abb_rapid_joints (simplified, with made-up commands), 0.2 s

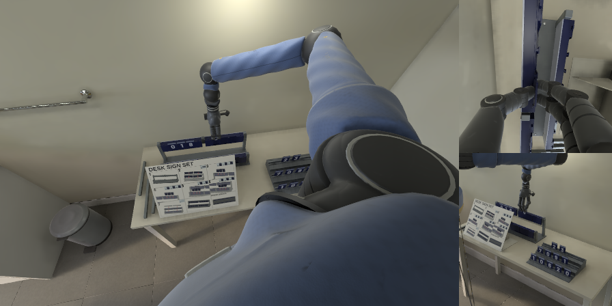R joints 84 59 -105 97 -72 -2 -22, 708 -463 199, -5 4 -100, -86 51 6, 0, tips 0 -11 176, 15 10 178, -15 10 178. Torso joints 883. Base. Head -41 52. Camera 114 -58 951, 46 -40 -79, -65 -76 0
MoveAbsJ [84.2,58.8,-105.0,96.6,-71.5,-2.2,-21.6], v10, fine, tool0;
g_MoveTo 0.0;
Set_thumb [0.0,-10.8,175.6];
Set_index [15.2,9.7,177.6];
Set_middle [-15.2,9.5,177.9];
Set_torso [882.8];
Set_base [0.0,0.0,0.0];
Set_head [-40.9,51.9];

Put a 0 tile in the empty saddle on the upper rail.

MoveAbsJ [83.6,58.7,-105.1,96.3,-70.9,-2.6,-21.8], v40, fine, tool0;
Set_thumb [0.0,-12.8,175.6];
Set_index [15.2,11.7,177.6];
Set_middle [-15.2,11.5,177.9];
Set_head [-40.7,51.9];
